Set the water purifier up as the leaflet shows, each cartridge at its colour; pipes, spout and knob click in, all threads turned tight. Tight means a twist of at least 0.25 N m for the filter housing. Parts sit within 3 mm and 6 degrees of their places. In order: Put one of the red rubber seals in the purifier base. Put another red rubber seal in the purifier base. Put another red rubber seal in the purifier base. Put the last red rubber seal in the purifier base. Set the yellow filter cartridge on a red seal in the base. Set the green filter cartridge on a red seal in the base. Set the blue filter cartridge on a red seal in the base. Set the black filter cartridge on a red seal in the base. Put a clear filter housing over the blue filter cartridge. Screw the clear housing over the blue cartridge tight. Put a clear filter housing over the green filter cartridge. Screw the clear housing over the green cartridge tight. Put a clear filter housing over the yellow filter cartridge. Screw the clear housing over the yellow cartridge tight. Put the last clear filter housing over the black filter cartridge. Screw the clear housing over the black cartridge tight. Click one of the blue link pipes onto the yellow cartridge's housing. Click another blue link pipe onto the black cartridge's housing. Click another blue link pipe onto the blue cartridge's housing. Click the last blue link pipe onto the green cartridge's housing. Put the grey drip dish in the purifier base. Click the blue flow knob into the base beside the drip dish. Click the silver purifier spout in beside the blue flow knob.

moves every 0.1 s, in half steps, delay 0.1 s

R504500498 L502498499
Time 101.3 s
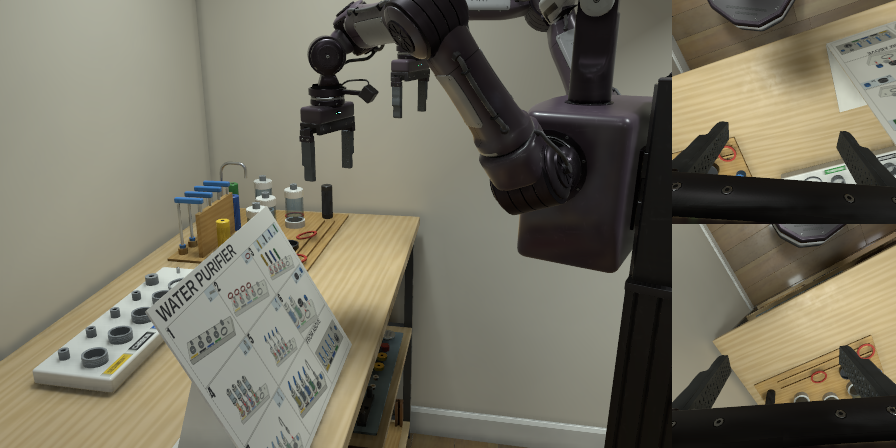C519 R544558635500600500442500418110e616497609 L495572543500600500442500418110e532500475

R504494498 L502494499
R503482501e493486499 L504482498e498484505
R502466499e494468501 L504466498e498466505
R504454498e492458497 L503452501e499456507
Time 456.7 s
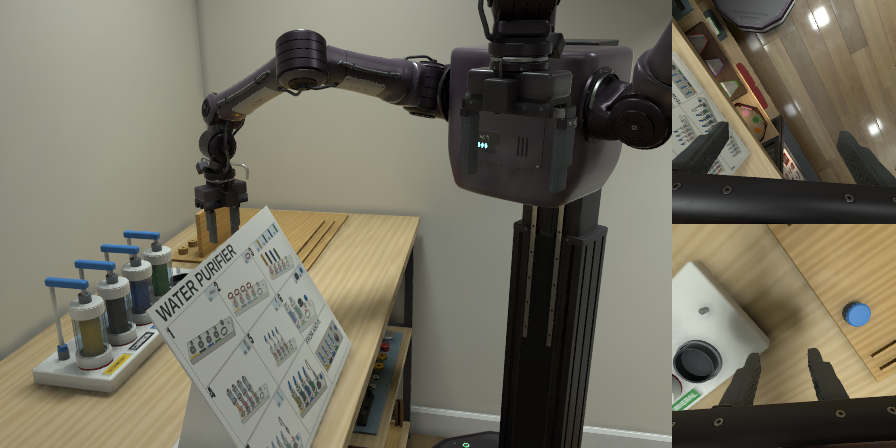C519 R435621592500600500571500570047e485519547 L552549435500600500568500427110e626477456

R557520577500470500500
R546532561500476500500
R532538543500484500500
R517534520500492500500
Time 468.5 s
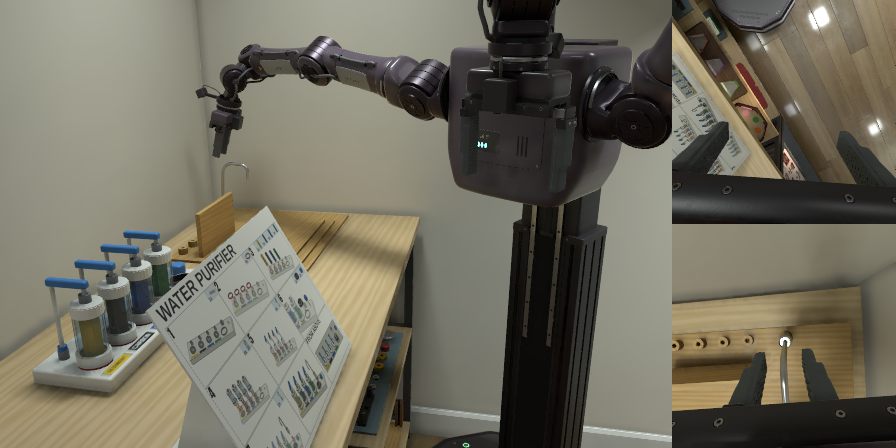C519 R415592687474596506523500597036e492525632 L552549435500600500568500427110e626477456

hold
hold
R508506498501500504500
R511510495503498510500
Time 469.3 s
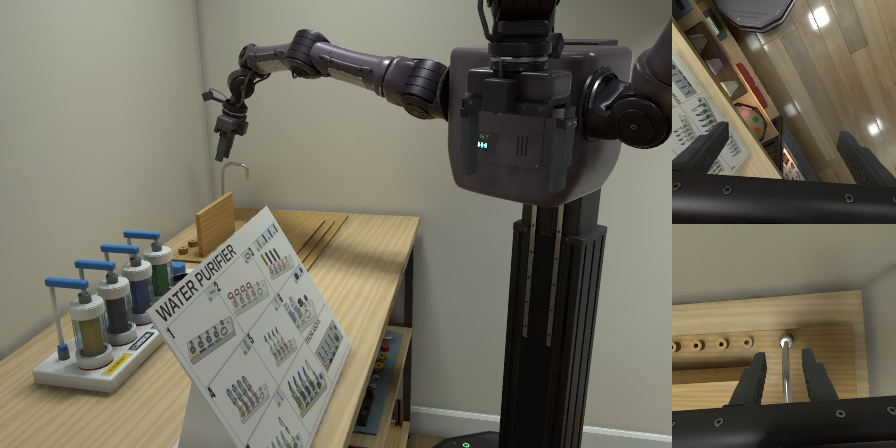C519 R417595685466594509522498598036e484520619 L552549435500600500568500427110e626477456

R503542503
R503538503
R504526499
R503516497
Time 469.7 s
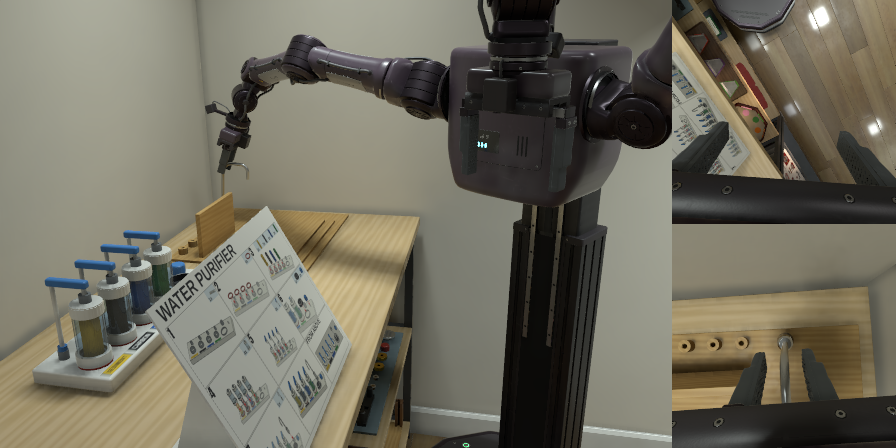C519 R417605686466593510521498598036e483524618 L552549435500600500568500427110e626477456

R503506497
hold
hold
R502498501500500500465
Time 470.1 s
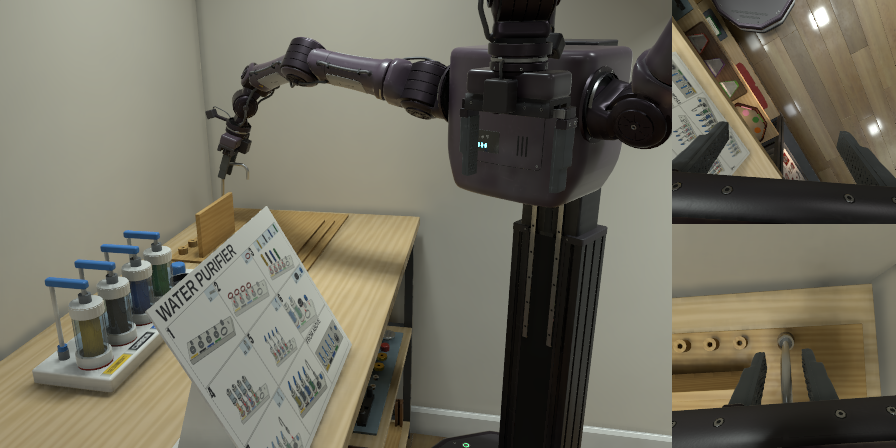C519 R418607685466593510521497598036e482525618 L552549435500600500568500427110e626477456

hold
hold
hold
hold
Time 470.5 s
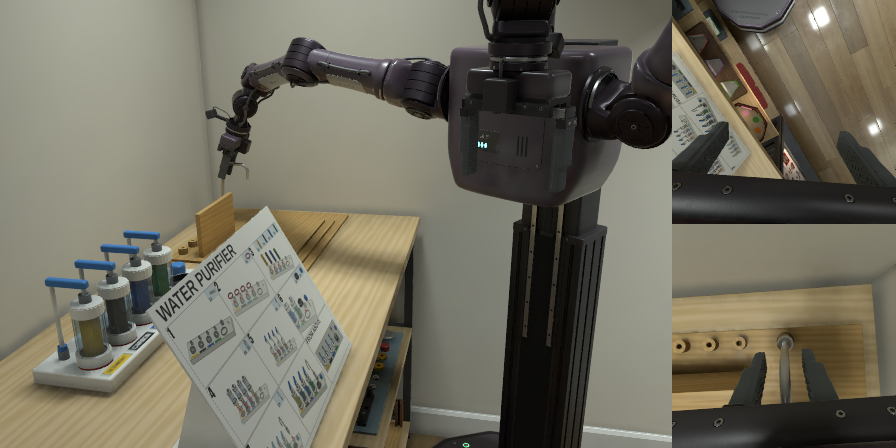C519 R417607685466593510521497598030e483525619 L552549435500600500568500427110e626477456

hold
hold
hold
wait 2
R504492499
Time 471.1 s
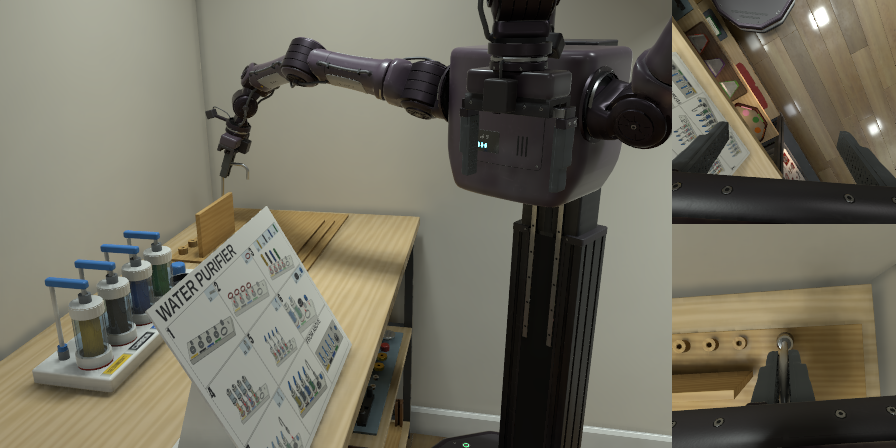C519 R417607685466593510521497598009e483525619 L552549435500600500568500427110e626477456

R506486498
R505478496
R508470498
R508458498
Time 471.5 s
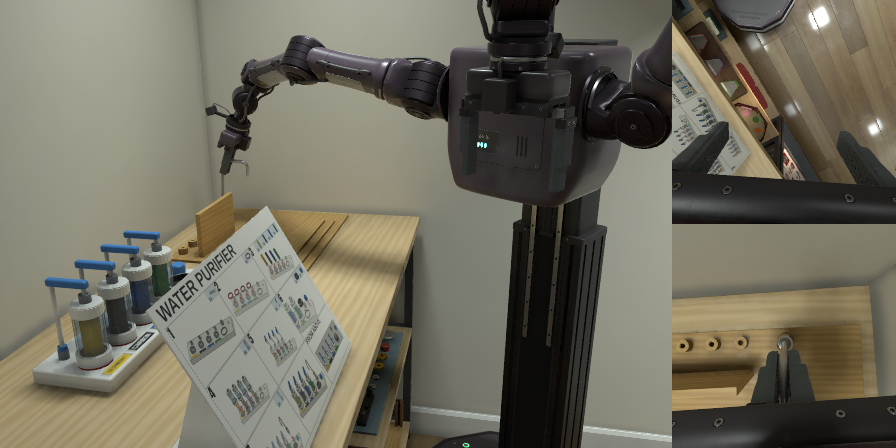C519 R418603685466593510521497598009e482523617 L552549435500600500568500427110e626477456

R505446496
R501422491
R499400484
R496396468499500498500
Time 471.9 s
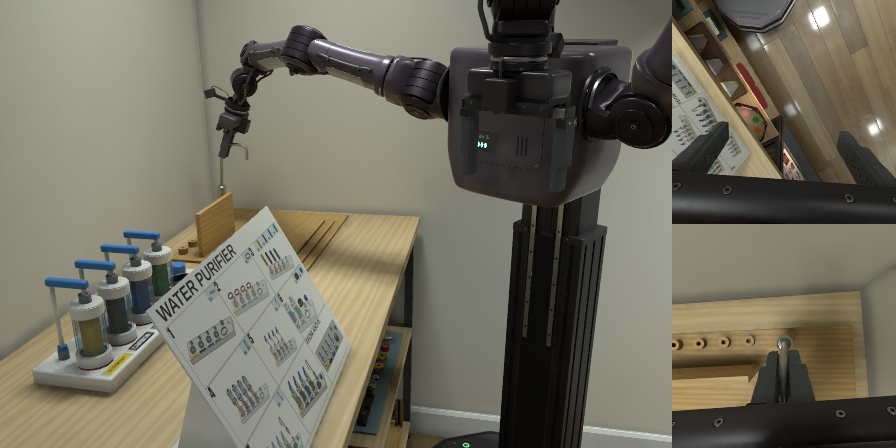C519 R418590684466593510521497598009e483518616 L552549435500600500568500427110e626477456

R493406450e510442470
R489428430499500498500e505440448
R488448412499500496500
R484472400499500496500e493468423
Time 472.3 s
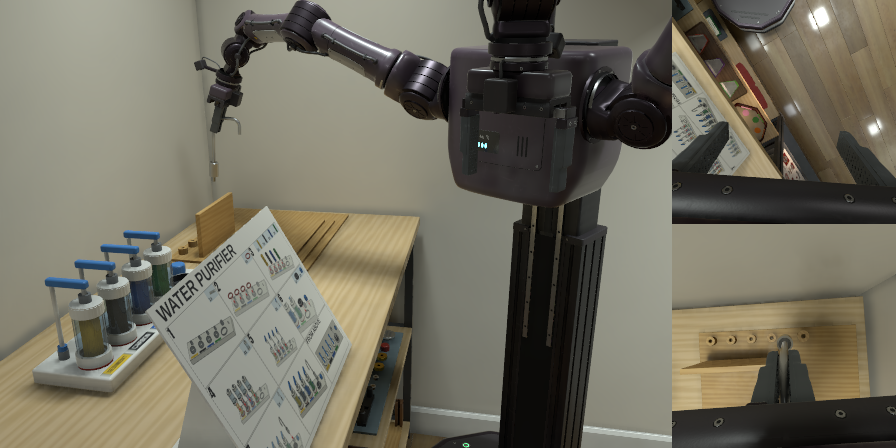C519 R415571668467594509521498598009e484503604 L552549435500600500568500427110e626477456

R483492395499500496500e496472420
R482502393497500497500
R484504394497502497500
R484506392499502496500
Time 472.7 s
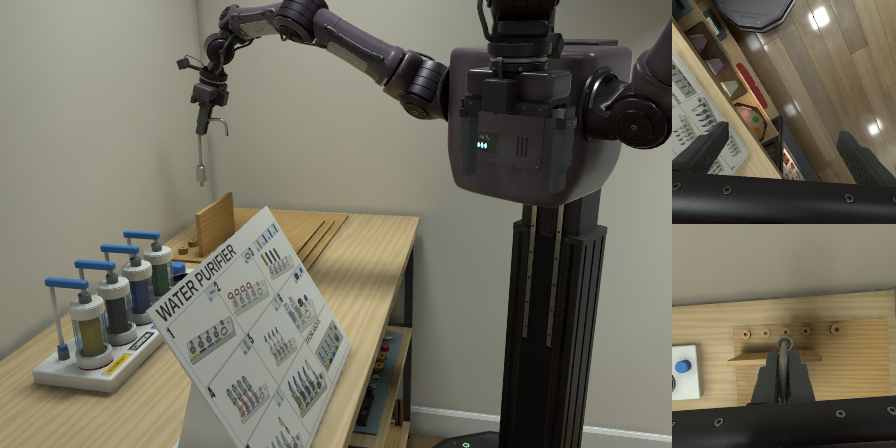C519 R410571645470595508522498598009e483499586 L552549435500600500568500427110e626477456

R484506392499500496500
R484506392497500497500
R484508392497500497500
R482508393499500496500
